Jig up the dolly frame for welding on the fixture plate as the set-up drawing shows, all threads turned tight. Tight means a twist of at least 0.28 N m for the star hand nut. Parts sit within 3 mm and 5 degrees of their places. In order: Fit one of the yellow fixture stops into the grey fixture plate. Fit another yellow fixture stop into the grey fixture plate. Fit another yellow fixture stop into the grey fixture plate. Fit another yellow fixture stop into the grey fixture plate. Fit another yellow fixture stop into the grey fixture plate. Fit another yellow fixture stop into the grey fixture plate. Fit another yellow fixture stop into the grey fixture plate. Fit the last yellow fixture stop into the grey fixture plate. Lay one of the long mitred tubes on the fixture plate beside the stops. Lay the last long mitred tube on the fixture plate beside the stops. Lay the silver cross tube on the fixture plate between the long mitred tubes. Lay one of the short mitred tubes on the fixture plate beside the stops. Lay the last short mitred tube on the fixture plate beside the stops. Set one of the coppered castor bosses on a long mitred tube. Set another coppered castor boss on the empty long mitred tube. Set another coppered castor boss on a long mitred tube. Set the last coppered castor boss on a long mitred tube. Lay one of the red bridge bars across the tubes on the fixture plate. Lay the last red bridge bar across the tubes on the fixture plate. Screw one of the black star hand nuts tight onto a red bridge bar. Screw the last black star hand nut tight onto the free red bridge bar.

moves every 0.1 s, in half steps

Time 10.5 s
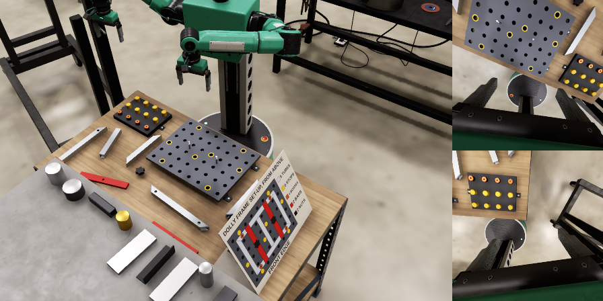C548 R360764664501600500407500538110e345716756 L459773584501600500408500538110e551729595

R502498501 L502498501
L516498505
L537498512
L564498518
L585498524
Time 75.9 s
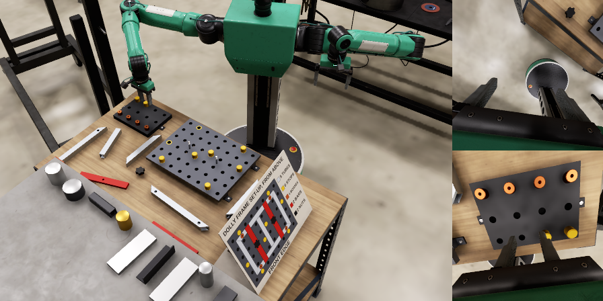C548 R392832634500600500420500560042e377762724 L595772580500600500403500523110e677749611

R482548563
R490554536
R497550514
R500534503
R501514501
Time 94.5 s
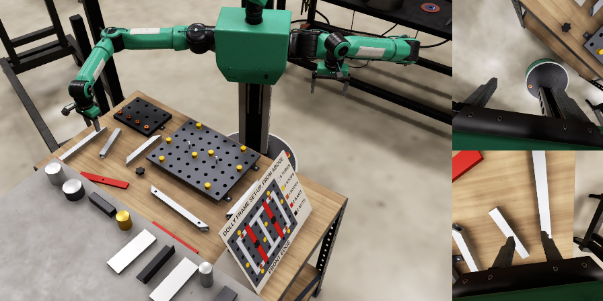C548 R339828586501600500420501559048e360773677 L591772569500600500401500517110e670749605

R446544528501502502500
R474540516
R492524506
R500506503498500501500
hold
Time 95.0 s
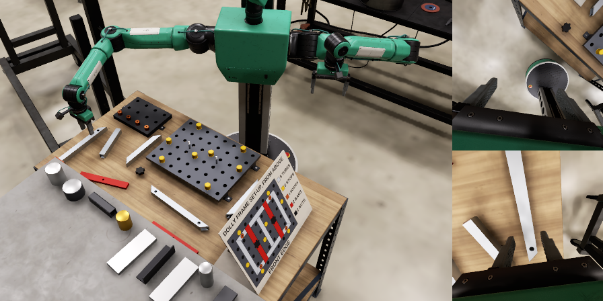C548 R331837590500600500420500560048e360773678 L590772569500600500401500517110e670749605

hold
hold
hold
R503498500
hold
R503496500
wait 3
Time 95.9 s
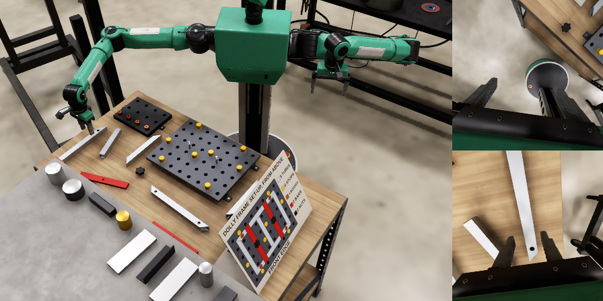C548 R331837590500600500420500560048e360773678 L591772569500600500401500517110e670749605

R489504486
R475510469
R464520452
R460526447
R466532455e504522435
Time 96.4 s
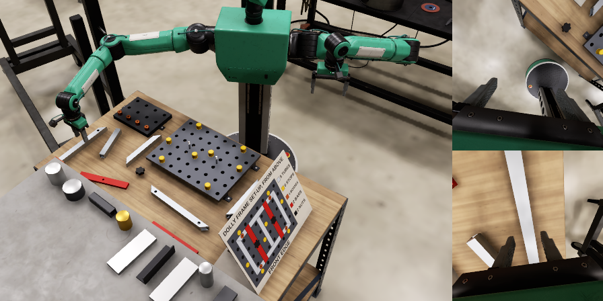C548 R324841581501600500420500560048e360779666 L590772569500600500401500517110e670749605

R476536470
R489536486
R497534497
R500520500
R501506502
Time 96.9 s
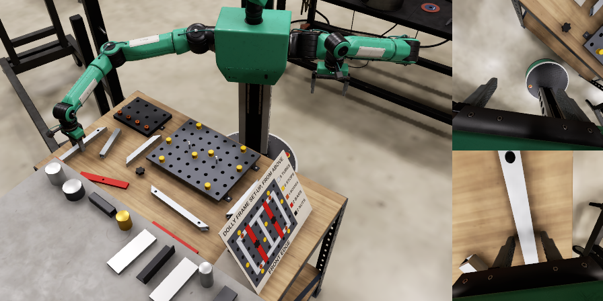C548 R320850576500600500420500560048e361782659 L590772569500600500401500517110e670749605

hold
hold
R501496502500502500460
R501496502500502500460
R501498502500500500460
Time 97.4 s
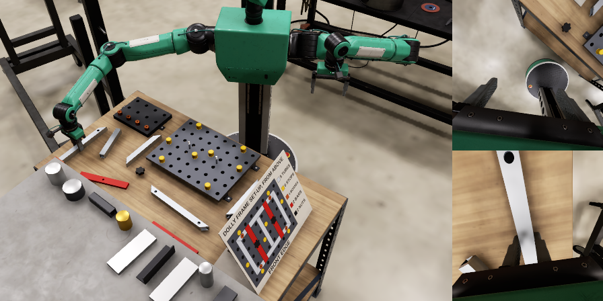C548 R320850576500600500421500561025e361782659 L591772569500600500401500517110e670749605

hold
R503494500
R503472500
R509446498498502501500
R531422493498510501500
R558410486500518500500
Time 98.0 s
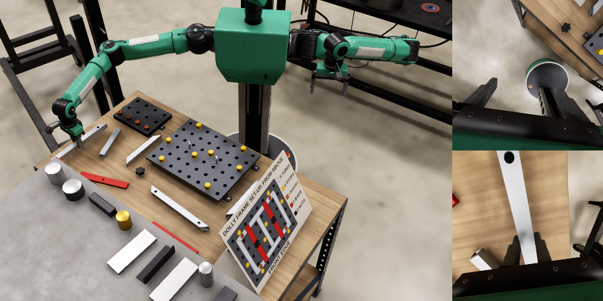C548 R323842575500600500423500563025e360779661 L590772569500600500401500517110e670749605

R579426477500526500500
R596452469500534500500
R606476466500536500500
R609486466499536498500
R609490469499536498500
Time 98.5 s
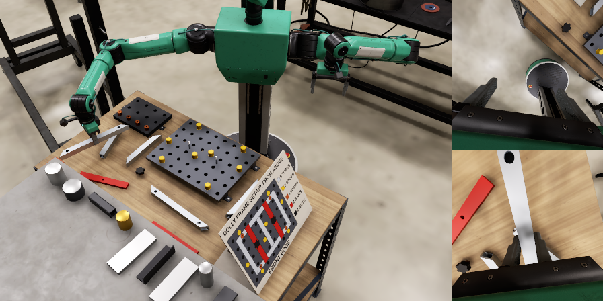C548 R347832567500600500445500584025e360779659 L590772569500600500401500517110e670749605

R610492468500536500500
R612494466500536500500
R609494466499536498500
R606494469499534498500e511510450
R607494467502534499500e513508446
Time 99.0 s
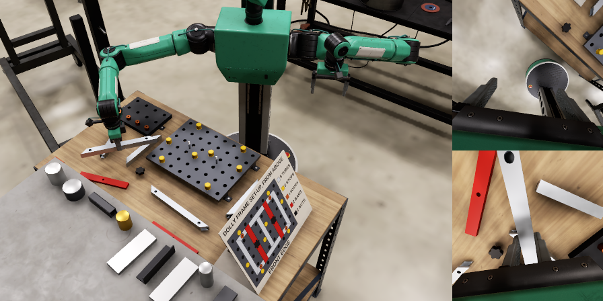C548 R376832558500600500477500597025e362782649 L590772569500600500401500517110e670749605

R607494467500536500500
R609494466499538498500
R607494467499536498500
R603492468500536500500
R604492467500536500500
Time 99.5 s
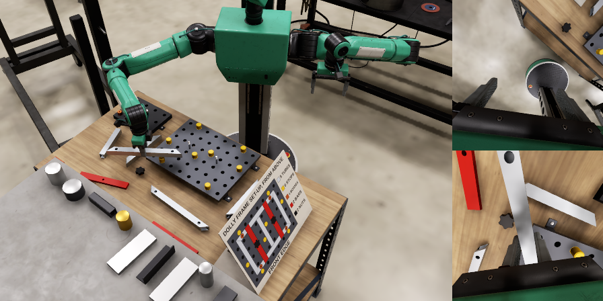C548 R404832548500600501512499599025e368786632 L591772569500600500401500517110e670749605

R604494467499536498500
R606494469499536498500
R606494469500536500500
R599494469500532500500
R593496471499530498500
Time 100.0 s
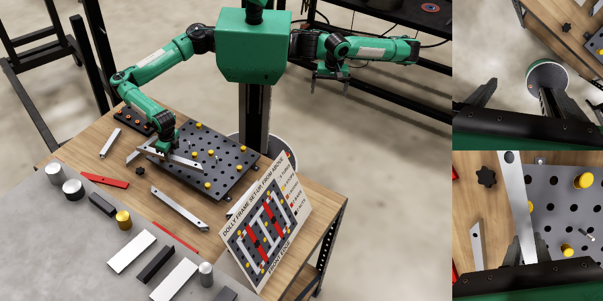C548 R433831538500600501545499589025e380790613 L591772569500600500401500517110e670749605

R572496478499524498500
R554496484500518500500
R541498490500514500500
R532504492499512498500
R517502496
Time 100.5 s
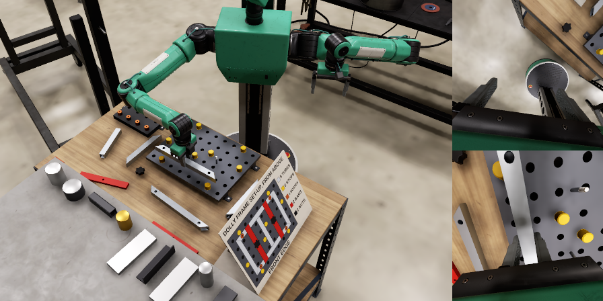C548 R447833533501600501560499580025e388793603 L591773569500600500401500517110e670749606

R506498501500502500500
hold
hold
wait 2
R498494504
hold
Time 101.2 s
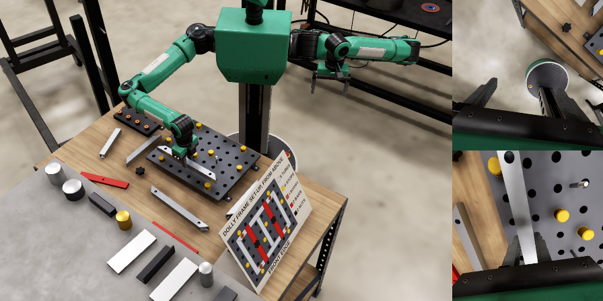C548 R448833533501600501560499580025e389793603 L591773569500600500401500517110e670749606

R498494504
hold
hold
hold
R500508500
R502520499498502501500
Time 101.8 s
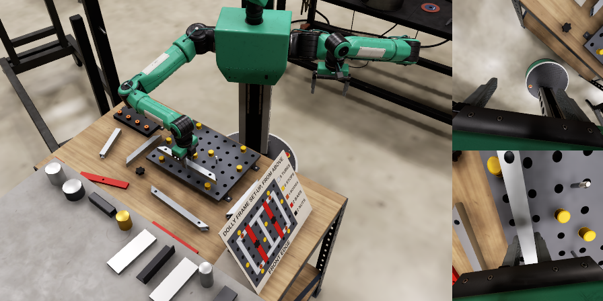C548 R448835533501600501561499580025e389793603 L591772569500600500401500517110e670749606

R499526498
R496522498
R497516500
R497512500
hold
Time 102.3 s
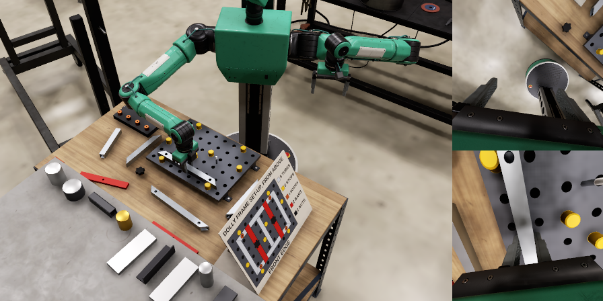C548 R448841532500600501561499580025e389796604 L591772569500600500401500517110e670749606

R498498501
hold
hold
R498502501500500500513
hold
hold
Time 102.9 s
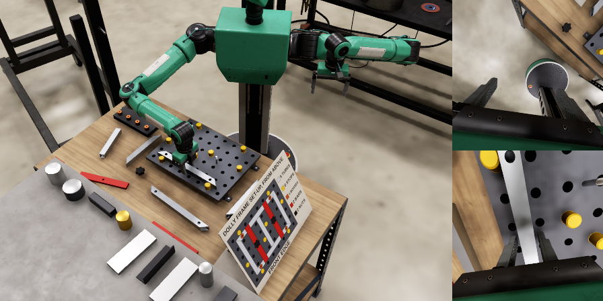C548 R447841532500600501560499580038e389796604 L591773569500600500401500517110e670749605

hold
R500486503
R500464503
R500450487
R503452459500502500500
R506466434498502501510
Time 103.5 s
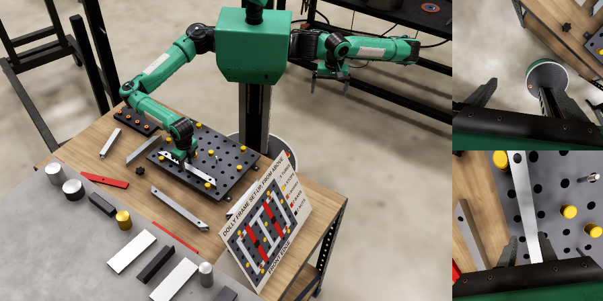C548 R448833528500600501561499579038e391792600 L591772569500600500401500517110e670749605

R506482418498502501500
R507494407
R508496401497504500500
R508498398
R508498396498502501500
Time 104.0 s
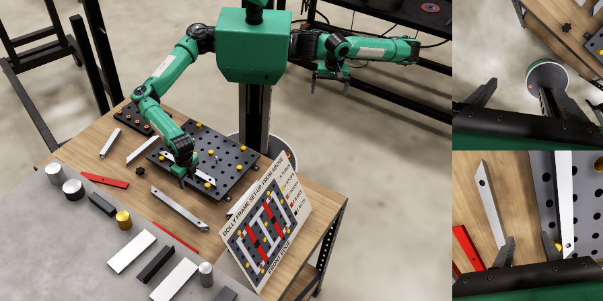C548 R450831503501600501563499578048e408787586 L591773569500600500401500517110e670749605

R506502400498502501500
R507506410
R504510422497502503500
R503516443497502503500
R501522463
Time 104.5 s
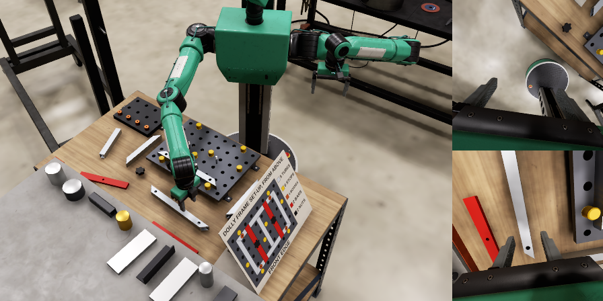C548 R452834480500600501565499576048e438779573 L591773569500600500401500517110e670749606

R497514484
R497504497
hold
hold
hold
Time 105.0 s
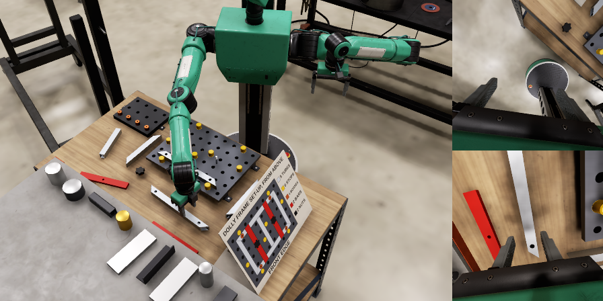C548 R452836478500600500565500576048e446778571 L591772569500600500401500517110e670749605

hold
R499500508
R499500511
hold
hold
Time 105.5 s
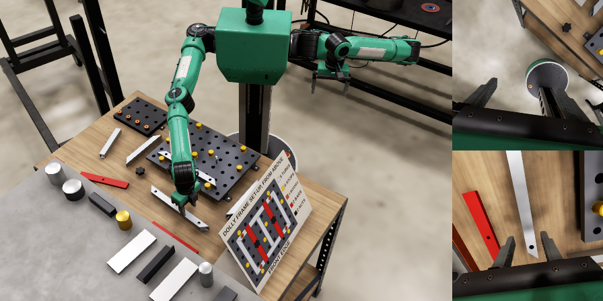C548 R452837478499600500565500576048e444779571 L591773569500600500401500517110e670749606

hold
hold
R484504518
R466514535
R448526547499502498500
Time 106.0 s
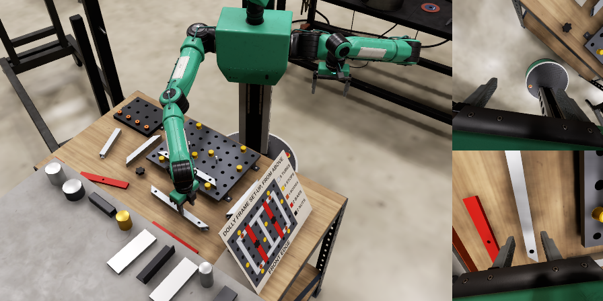C548 R449838481499600500564501576048e435782574 L591773569500600500401500517110e670749605

R445532552
R456538544
R471540528502500499500
R487542516
R493536508
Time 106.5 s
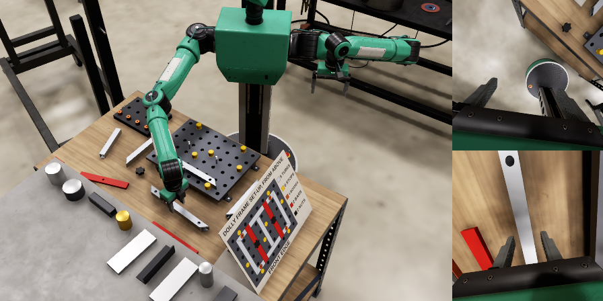C548 R439848490500600500565500576048e418790581 L591773569500600500401500517110e670749606

R498522504
hold
R500498503
hold
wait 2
R498498501
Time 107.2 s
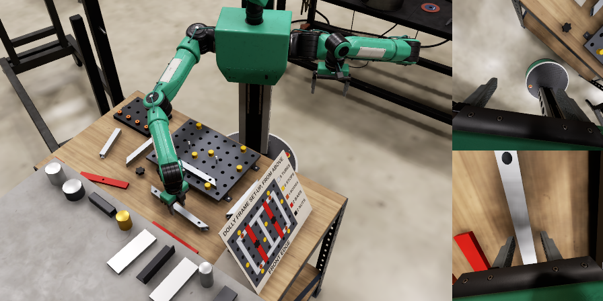C548 R439851490500600500565500576048e418792581 L591773569500600500401500517110e670749606

R499498498
hold
hold
hold
R498496504500500500460
R498498504500500500460
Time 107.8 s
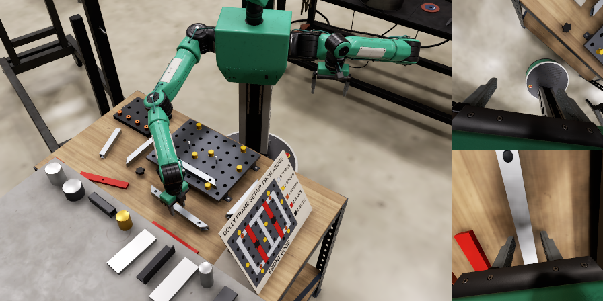C548 R439851490500600500565500576047e419791581 L591773569500600500401500517110e670749606

R497498503500500500460
R500498503500500500474
R500494503
R500476503
R501452507
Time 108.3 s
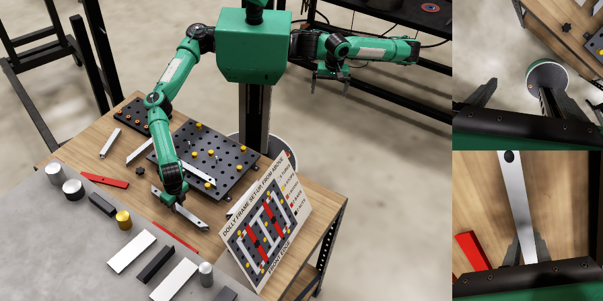C548 R439850490500600501565500576025e419791581 L591773569500600500401500517110e670749606

R508424522
R516408539
R524414558
R532432574499498498500
R539452589
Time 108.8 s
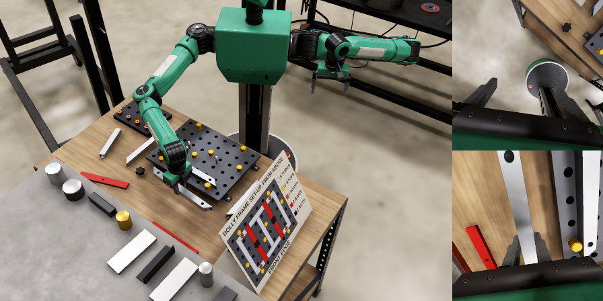C548 R444831501500600499565501576025e407785586 L591773569500600500401500517110e670749606

R541462593502498499500
R543476594e467514526
R544482596502498499500e472518525
R544488598502496499500e473512524
R544492598e470494524
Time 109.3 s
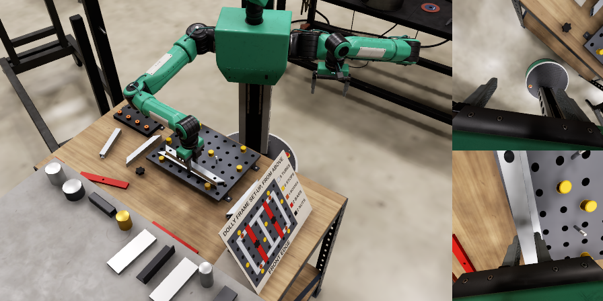C548 R455825525500600500563500577025e396788595 L591772569500600500401500517110e670749606

R544494598502498499500e474490521
R545494597502498499500e481500518
R546498599e487506513
R545498597502498499500e492506509
R544498596e488484507
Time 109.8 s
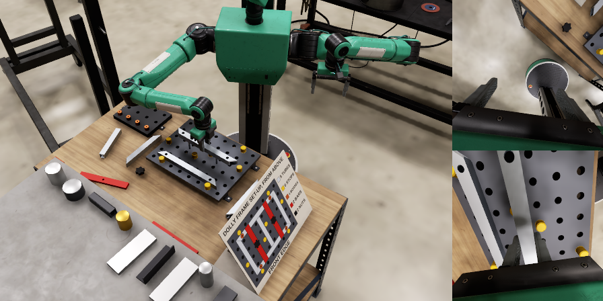C548 R467825550500600500562500578025e391788600 L591773569500600500401500517110e670749606

R543498594502498499500e494482502
R539506589502498499500e500500500
R538516582502498499500e502514499
R527526555502498499500e504518499
R514528530e506520501
